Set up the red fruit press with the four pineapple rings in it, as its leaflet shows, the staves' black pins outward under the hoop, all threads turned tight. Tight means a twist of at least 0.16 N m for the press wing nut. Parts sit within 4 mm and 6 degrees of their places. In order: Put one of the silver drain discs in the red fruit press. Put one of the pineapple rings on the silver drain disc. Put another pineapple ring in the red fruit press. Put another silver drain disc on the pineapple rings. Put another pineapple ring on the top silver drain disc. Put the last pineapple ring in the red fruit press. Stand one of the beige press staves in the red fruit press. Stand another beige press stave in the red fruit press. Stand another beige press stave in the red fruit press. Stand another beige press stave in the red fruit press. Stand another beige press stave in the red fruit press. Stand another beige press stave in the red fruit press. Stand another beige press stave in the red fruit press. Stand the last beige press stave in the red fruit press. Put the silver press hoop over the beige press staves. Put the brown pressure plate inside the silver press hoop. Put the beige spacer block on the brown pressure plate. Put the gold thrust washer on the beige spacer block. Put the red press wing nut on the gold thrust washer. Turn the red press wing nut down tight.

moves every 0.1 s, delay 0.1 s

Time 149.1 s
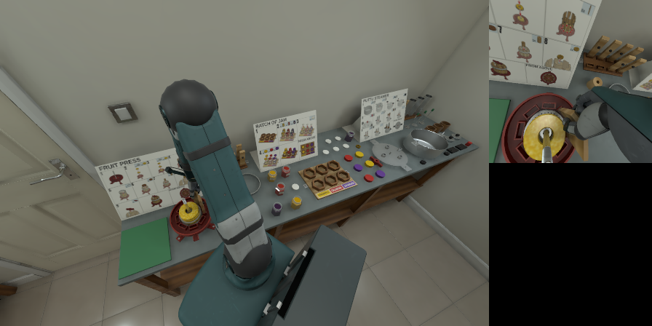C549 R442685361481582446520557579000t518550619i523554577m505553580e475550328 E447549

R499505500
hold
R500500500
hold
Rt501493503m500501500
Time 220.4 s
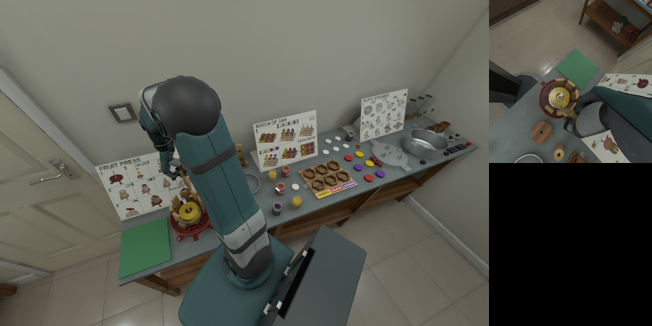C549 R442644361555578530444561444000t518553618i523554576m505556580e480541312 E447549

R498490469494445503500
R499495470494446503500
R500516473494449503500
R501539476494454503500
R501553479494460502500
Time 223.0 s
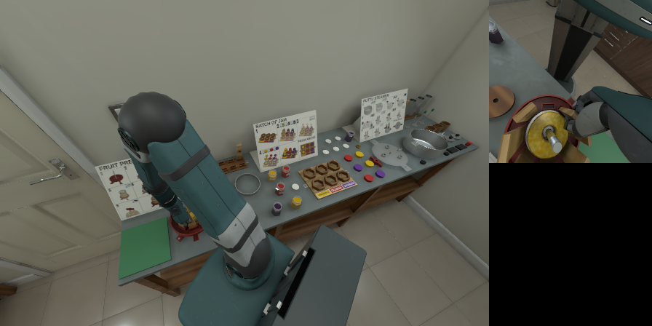C549 R438684342489588546541546421000t518553617i523554576m505556580e464548314 E447549

hold
hold
R503500498502500503500t500502499
R506501496504500506500t499501499i500499500
R507503495505500508500
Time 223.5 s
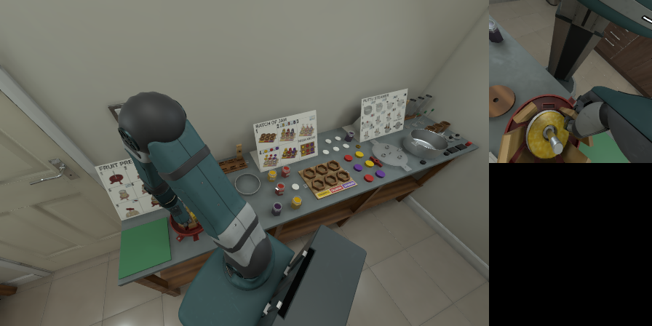C549 R439684342485586548539550423000t518552618i523553576m505556580e466547313 E447549

R507504495505500507500
R504506496504500505500t500504499
R503507498502500503500
R502505499
R501502500500499501500
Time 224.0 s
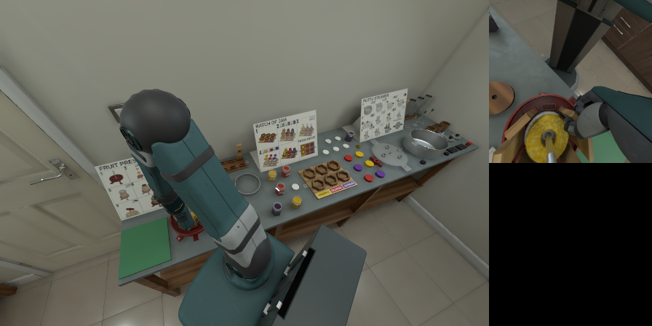C549 R441687340478582553534557426000t518551619i523553577m505556580e467546313 E447549

hold
R500500500500500500500
Rt501494503
hold
Rt501493503
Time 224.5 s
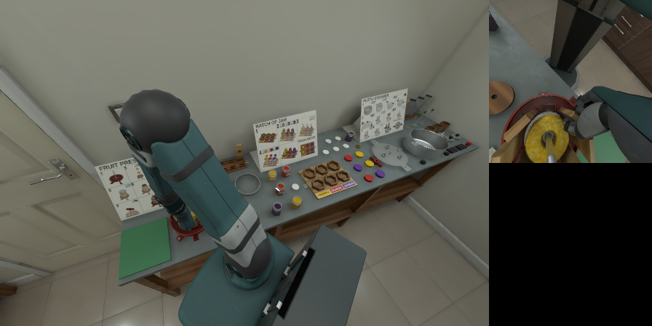C549 R441687340478582553535557426000t519546621i523553577m505555580e467546313 E447549

Rt501493502
Rt500494502
Ri500501500
hold
Rt500498500
Rt500498500
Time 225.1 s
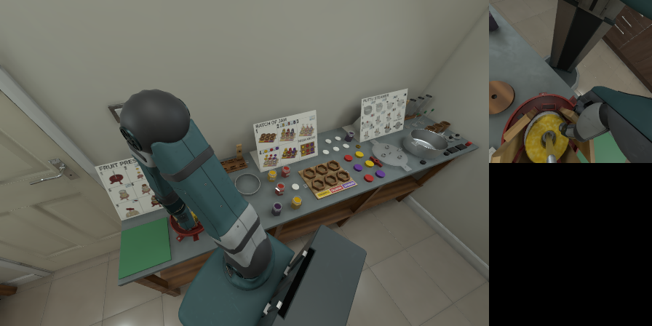C549 R441687340478582553535557426002t519538624i523554576m505555580e467546313 E447549

Rt500498500
Rt500498500
Rt500498500
Rt500498500
R500498500t497497501
R500490500
R500479500500501500500t497499501
R503466501500508500500
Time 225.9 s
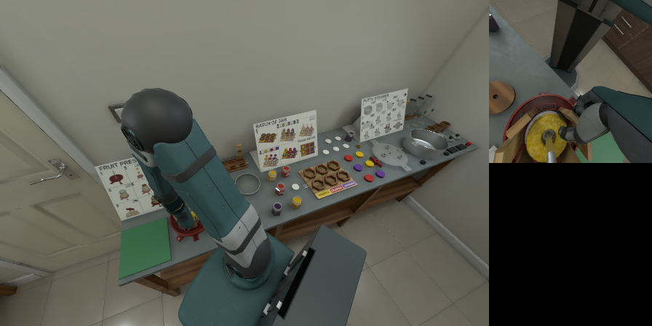C549 R441682340478582553534558426006t516534624i523554576m505555580e471543310 E447549

R508460503501518500500
R514470506501535500500
R518484509501549499500
R517492512501556499500
R516494513501557499500
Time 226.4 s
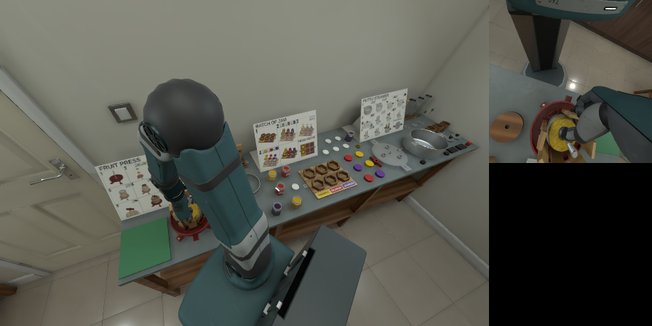C549 R450669344518581556479559422005t515534625i523554576m505555580e482538304 E447549

R515494514501558499500
R513494514501558499500
R511496515501557499500
R510498517501557499500
R508501519501557500500
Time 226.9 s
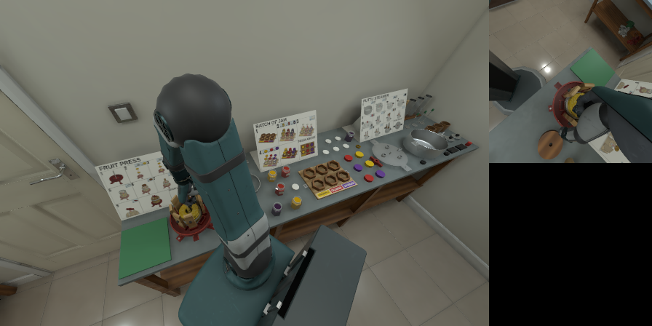C549 R458666350560579511423561482005t515534625i523554576m505555580e484539310 E447549

R507505522502557500500
R506508524501556499500
R505508527501556499500
R504509530501557500500
R505509531502557500500
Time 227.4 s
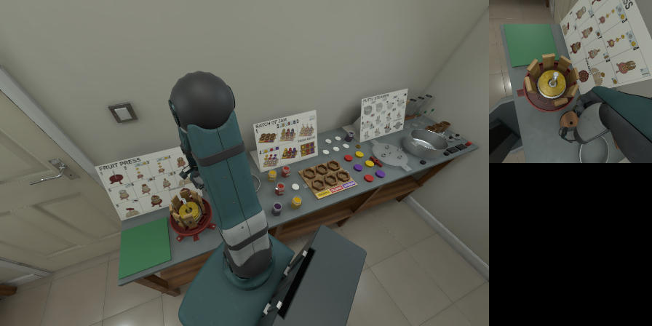C549 R461671364535578449456562564005t515534625i523554576m505555580e484543322 E447549

R506509533501557500500
R506510536501557500500
R507510539501557500500
R509510541501556500500
R511510544501557500500
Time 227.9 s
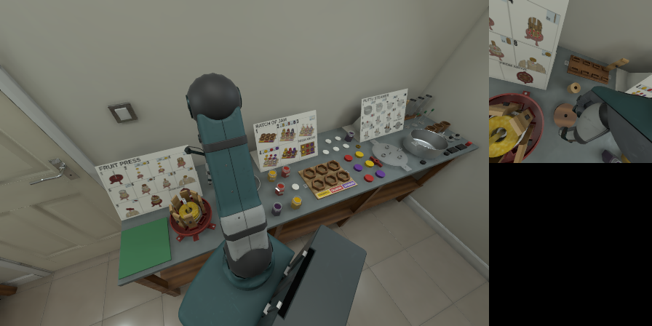C549 R462675382479579442529561574005t515534625i523554576m505555580e487550334 E447549

R512510547501557500500
R513510551501557500500
R515511553501556500500
R518511555501555500500
R519510556501553500500
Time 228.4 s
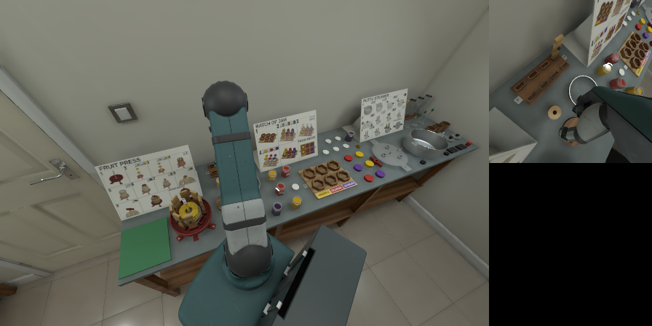C549 R469681412441580490579560511005t515534625i523554576m505555580e490560348 E447549

R521509557501550500500
R522509556501548500500
R523510556501546500500
R524510555501544500500
R523510549501539500500
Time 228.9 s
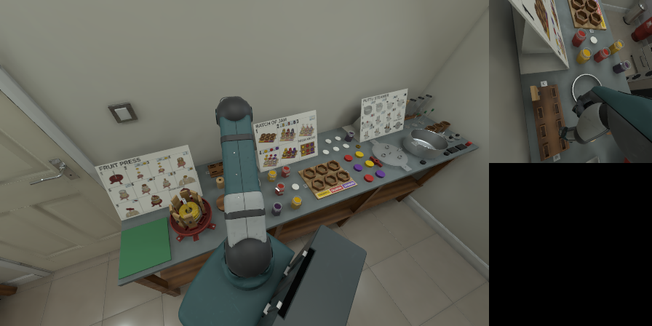C549 R483687447459580543555559441005t515534625i523554576m505555580e494579362 E447549

R521509542502533500500
R516506530502523500500
R510503519501514500500
R505501510501508500500
R502501504
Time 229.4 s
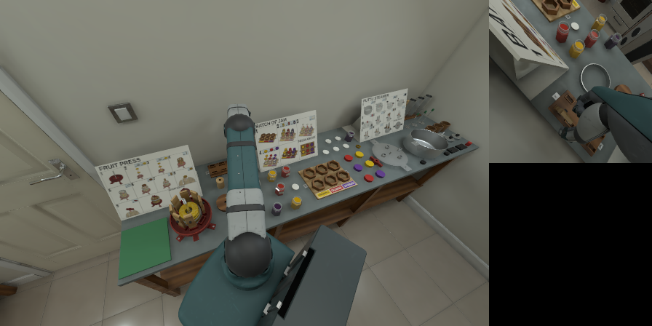C549 R490689459475580555533560428005t515534625i523554576m505555580e496595369 E447549

hold
R500500500500500500500
hold
hold
R499509500
R499519501
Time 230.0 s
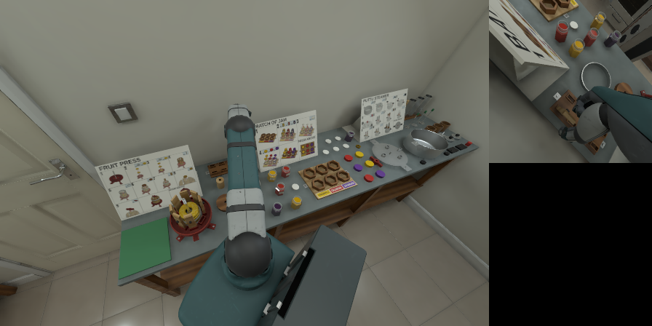C549 R490691460475580555533560428005t515534625i523554576m505555580e496596369 E447549

R499524502
R499523502
R499518501
R499513501
R500507501
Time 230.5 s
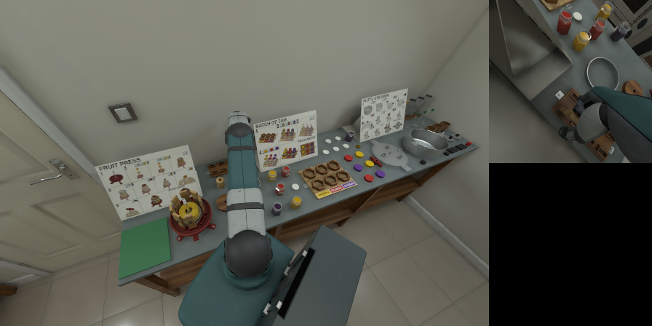C549 R490702460475580555533560427005t515534625i523554576m505555580e496605371 E447549

R500502501
hold
hold
Rt501482500
Rt500492500
Rt501512498
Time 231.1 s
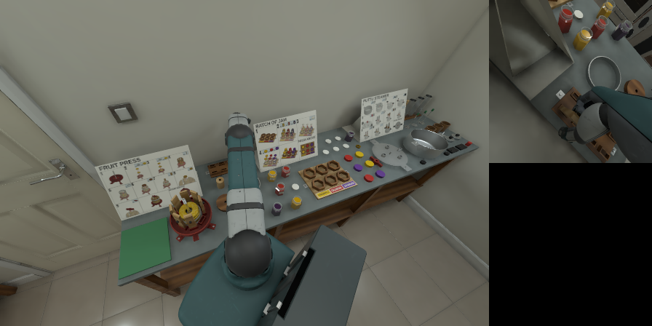C549 R490702461475580555533560428013t516526625i523554576m505555580e496605371 E447549

Rt503531493
hold
Rt502515495
Rt501508496
Rt501505497
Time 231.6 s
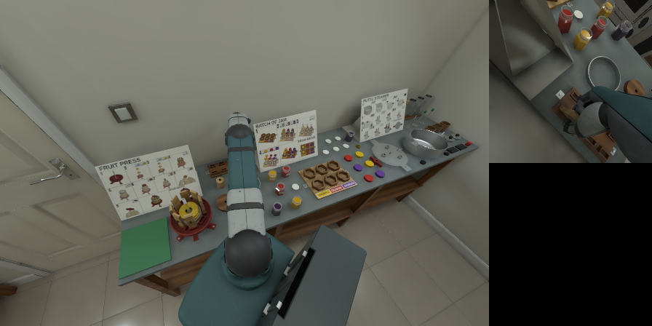C549 R490702461475580555533560427000t518550620i523555577m505556581e496605371 E447549

Rt501502498
hold
Rt501502498
Rt501503498
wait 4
Rt501511495
Rt503516491
Rt503519489
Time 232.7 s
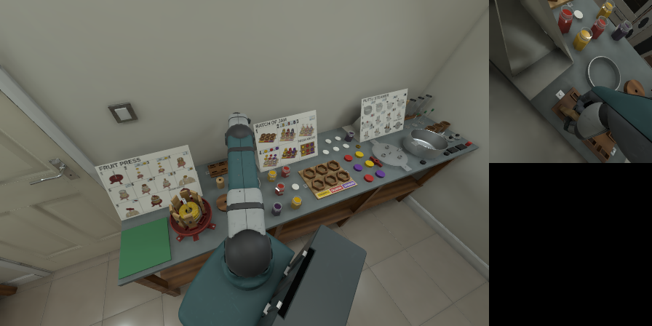C549 R490702461475580555533560427000t519553617i523555576m505556580e496605371 E447549

Rt503519489
Rt503519488
Rt502518488
hold
hold
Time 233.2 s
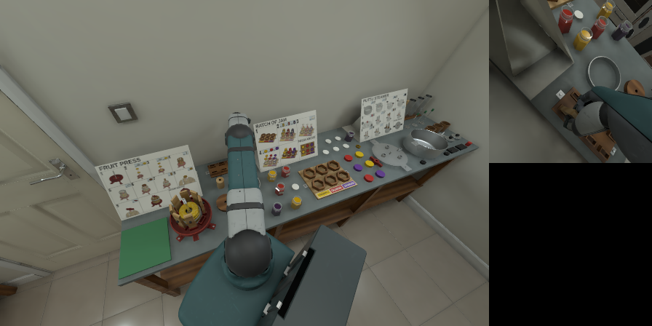C549 R490702461475580555534560428000t519555617i523555576m505556580e496605371 E447549

hold
R500495499
R500489499
R500483500500500500500
R499480498
R495475495499499500500
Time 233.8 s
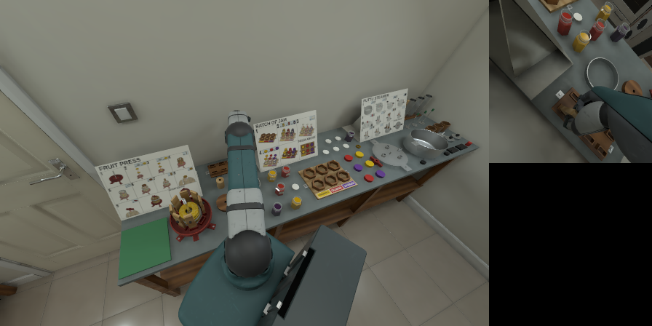C549 R489695460475580555534561428000t520556616i523556576m505556581e496600370 E447549

R488471489499497500500
R475473476499494500500
R464476464498492500500
R459477457497490500500
R460476455497490500500
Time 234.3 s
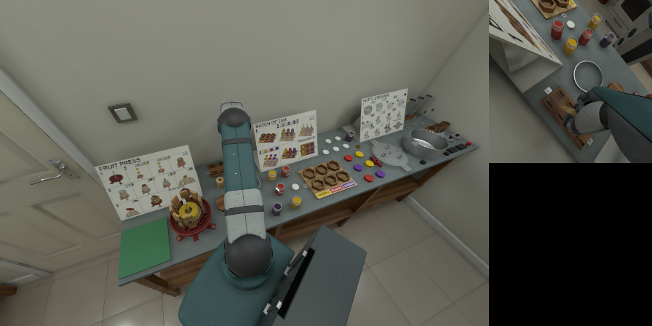C549 R475682446469581550542559431000t520556616i523556576m505556581e490579361 E447549

R463476453497490500500
R466476451497489500500
R468476450497489499500
R470476449497489499500
R473475448497489499500
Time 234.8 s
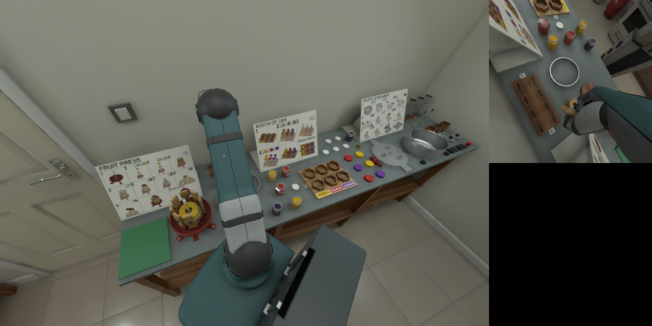C549 R458670422461583541554556437000t520556616i523556576m505556581e483559344 E447549

R476475446497489499500
R479474445497488499500
R482474445497488499500
R485475444497488499500
R488476443497488499500
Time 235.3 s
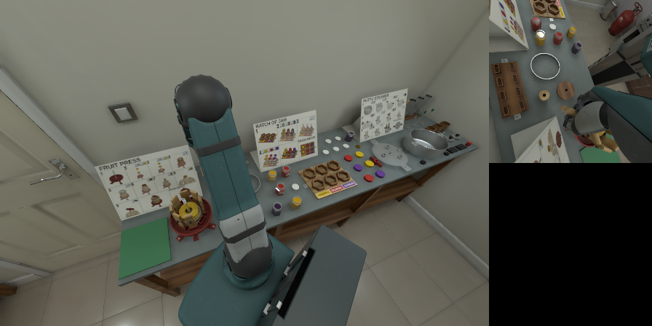C549 R445655388455585528568553449000t520556616i523556576m505556581e483544322 E447549

R492480441497487499500
R496487439497486499500
R500498439497486498500
R503510443497487498500
R504532459498490499500
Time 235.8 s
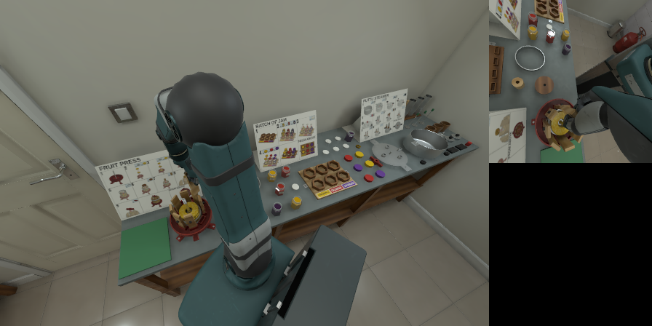C549 R443650358452586515578550463000t520556616i523556576m505556581e489536302 E447549

R504551477498494499500
R503556491
R502550497499499500500
R502536498
R501521499
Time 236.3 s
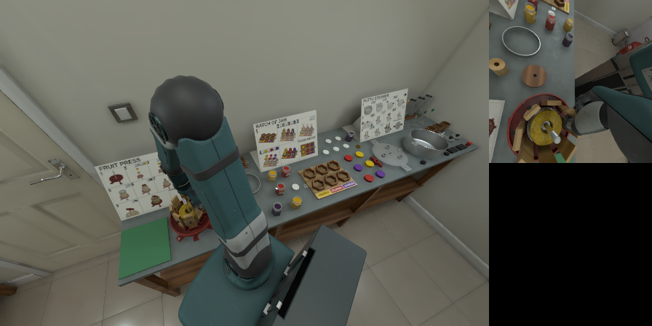C549 R444677348452587509582548469000t520556616i523556576m505556581e477542314 E447549

R501510500
R500505500
R500502500500500500500
hold
hold
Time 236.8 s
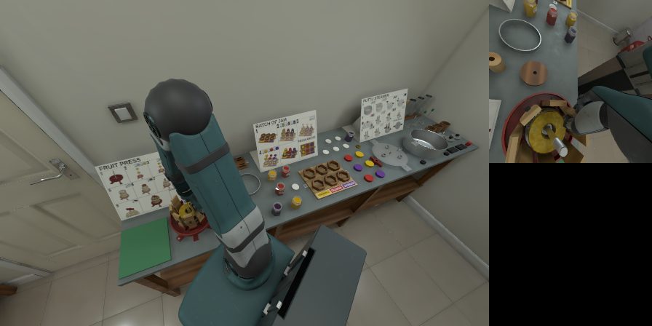C549 R444680348452587509582548469000t520556616i523556576m505556581e475544316 E447549

R499501500500498501500
R498503499501496501500
R499504499501496501500
R500503500
R501502501500499500500
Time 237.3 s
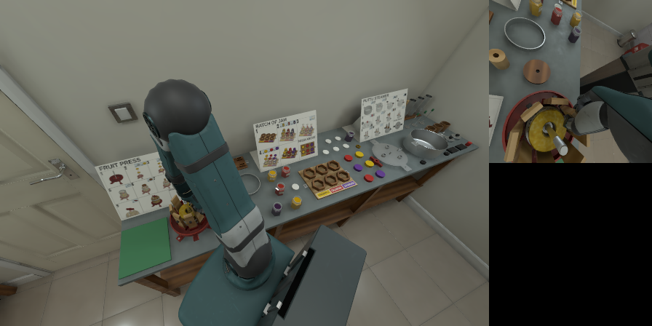C549 R444681348450586508582550473000t520556616i523556576m505556581e475544317 E447549

R501503503
R502504504
R502504503500500500500
hold
R499502500
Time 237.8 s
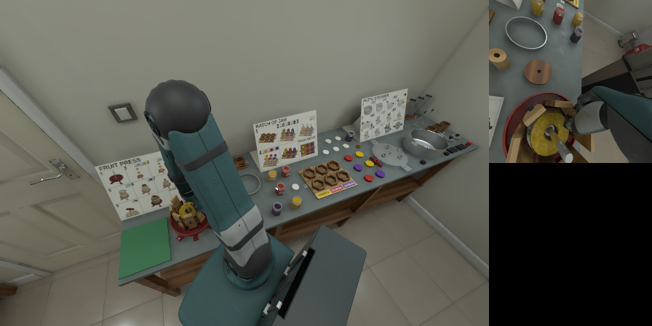C549 R444683349450586507582550473000t520556616i523556576m505556581e474545319 E447549

hold
R499501499
hold
hold
hold
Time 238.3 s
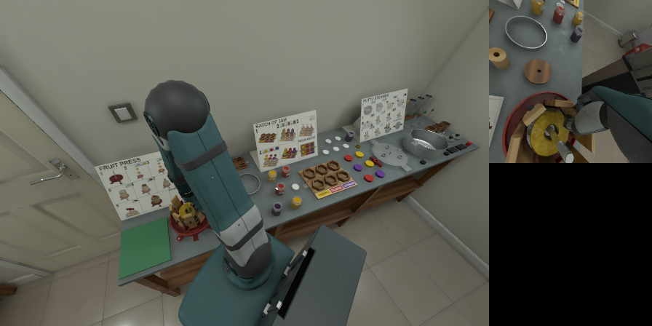C549 R444684349450586507582550473000t520556616i523556576m505556581e474545319 E447549

R502500497503500503500t500498501i500499500m500499500
R504500494506500505500
R506502492507500506500t500498501
R506505493506500506500t500498501
R504507496505500504500t500498501
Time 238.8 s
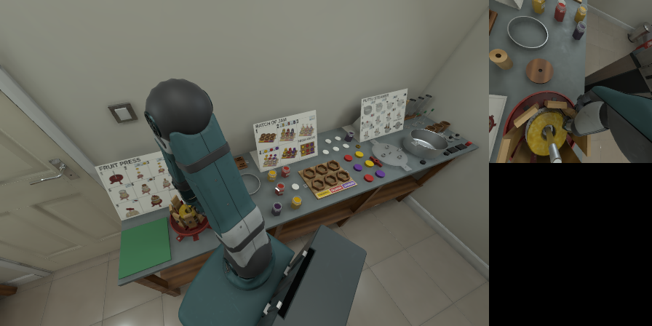C549 R446685346443581515578559478000t520552618i523556577m505556581e475544316 E447549

R502507498503501503500t501498501
R501504499
hold
hold
Rt500494503
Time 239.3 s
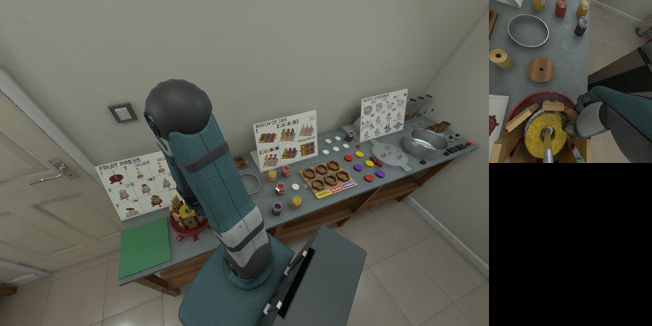C549 R447686346441579517576561479000t522549620i523555577m505556581e475544317 E447549

Rt499494503
Rt499494503
Rt499494502
Rt500496501
hold
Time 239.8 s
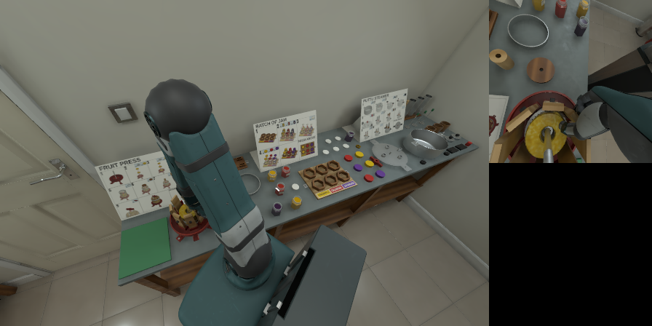C549 R447686346441579517576561479000t521540624i523555576m505555581e475544317 E447549

Rt500498500
Rt500498500
Rt500498500
Rt500498500
Rt500498500
Rt500498500
R500499500t500498500
R500491500t500498500
R500481500t500498500
R500467500
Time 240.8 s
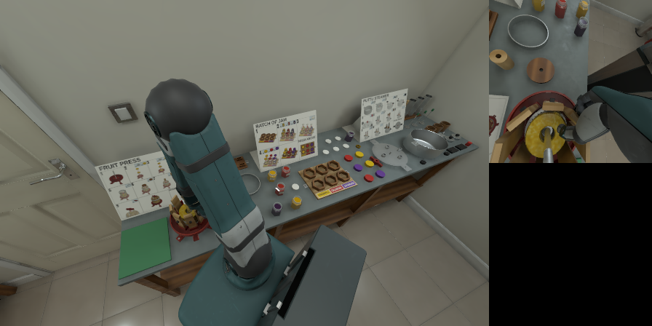C549 R447684346441579517576561479005t520535624i523555576m505555581e478542314 E447549

R500457500
R500453500
R500456500
R500467500
R499478500
